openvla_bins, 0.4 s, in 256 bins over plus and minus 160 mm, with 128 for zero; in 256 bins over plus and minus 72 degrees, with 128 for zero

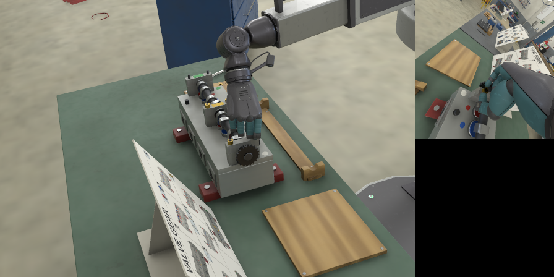R 108 -3 1264, 10 82 56, 13 55 -83, 4, tips 18 32 104, 18 64 105, 6 36 87, -8 32 78, -18 33 70. Base. Camera 850, -12 -83 -55

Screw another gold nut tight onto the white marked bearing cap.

129 130 127 119 59 82 9 128 128 128 128 128 128 128 128 128 128 128 128 128 128 128 128 128 128
